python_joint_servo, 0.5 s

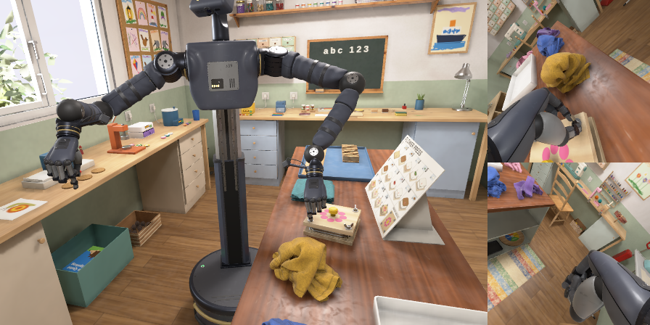R joints 27 57 -17 91 53 -66 11, 577 -445 294, 0 -1 -100, 100 0 0, 0, tips 21 44 80, 17 48 125, 6 43 74, -10 40 66, -22 39 60. L joints 66 55 -121 98 2 -32 89, 470 281 72, 2 8 -100, -95 31 0, 2, tips 23 -34 125, 16 -59 125, 7 -44 65, -10 -42 58, -21 -41 53. Torso joints 885. Base. Camera 1413 5 629, -94 4 -34, 6 100 -5
right.servo_j([0.468, 0.987, -0.298, 1.590, 0.922, -1.161, 0.194])
right.gripper.move(0.000)
right.move_thumb(0.021, 0.044, 0.080)
right.move_index(0.017, 0.048, 0.125)
right.move_middle(0.006, 0.043, 0.074)
right.move_ring(-0.010, 0.040, 0.066)
right.move_little(-0.022, 0.039, 0.060)
left.servo_j([1.156, 0.958, -2.119, 1.717, 0.034, -0.550, 1.554])
left.gripper.move(0.002)
left.move_thumb(0.023, -0.034, 0.125)
left.move_index(0.016, -0.059, 0.125)
left.move_middle(0.007, -0.044, 0.065)
left.move_ring(-0.010, -0.042, 0.058)
left.move_little(-0.021, -0.041, 0.053)
torso.move(0.885)
base.move(0.000, 0.000, 0.000)

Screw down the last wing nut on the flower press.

right.servo_j([0.470, 0.985, -0.300, 1.588, 0.921, -1.161, 0.193])
right.move_middle(0.006, 0.044, 0.074)
right.move_ring(-0.010, 0.040, 0.067)
left.servo_j([1.160, 0.959, -2.126, 1.710, 0.018, -0.524, 1.526])
left.gripper.move(0.000)
left.move_thumb(0.016, -0.043, 0.122)
left.move_index(0.017, -0.053, 0.123)
left.move_ring(-0.010, -0.043, 0.058)
